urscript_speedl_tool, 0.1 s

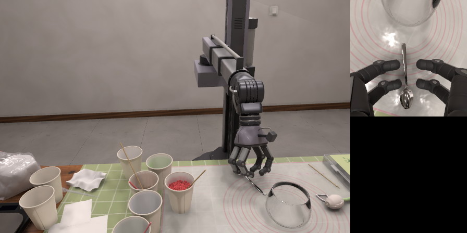R 203 467 578, 0 92 -39, -88 -19 -44, 24, tips 18 -20 131, 18 20 130, -18 20 130, -18 -20 130. Camera 501, -2 41 91, 100 5 0

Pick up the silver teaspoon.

speedl(in_tool([0.000, -0.006, 0.016, 0.06, -0.11, 0.00]), a=5)
rq_move(208)
set_thumb([0.000, 0.000, 0.000])
set_index([0.000, 0.000, 0.000])
set_middle([0.000, 0.000, 0.000])
set_ring([0.000, 0.000, 0.000])
